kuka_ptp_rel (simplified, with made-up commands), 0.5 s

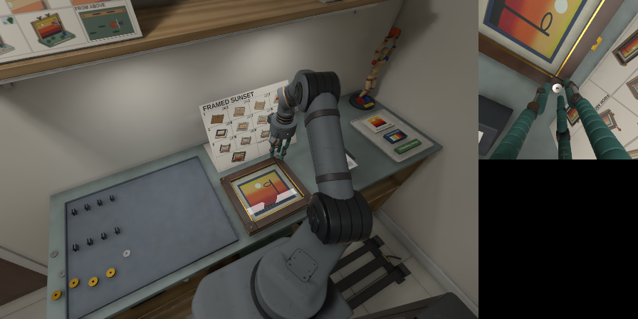R joints 70 -49 56 80 -13 51 -19, 534 -303 64, 0 0 -100, 26 97 0, 34. Torso joints 755. Base. Head -26 50. Camera 10 135 825, 57 -28 -77, -43 -90 0

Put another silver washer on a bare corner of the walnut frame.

PTP_REL {A1 3.08, A2 -16.98, A3 -7.52, A4 13.10, A5 1.86, A6 -6.52, A7 15.77}
GRIP(37.9)
